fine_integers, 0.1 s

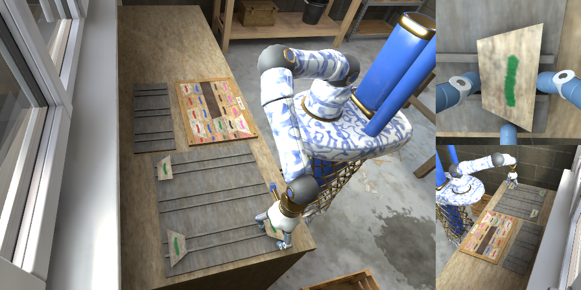R 377 371 16, 0 0 -100, -87 49 -1, 61, tips 0 -37 147, 32 18 146, -36 21 146. Base. Camera 702 618 781, -23 -61 -76, -96 25 10
37721,37073,1576,-15808,27131,-77,6054,0,-3656,14674,3182,1825,14607,-3585,2103,14631,0,0,0

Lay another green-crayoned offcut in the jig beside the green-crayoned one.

37727,37059,1597,-15807,27131,-76,5734,0,-3356,14574,3102,1558,14628,-3555,2094,14628,1,0,-3
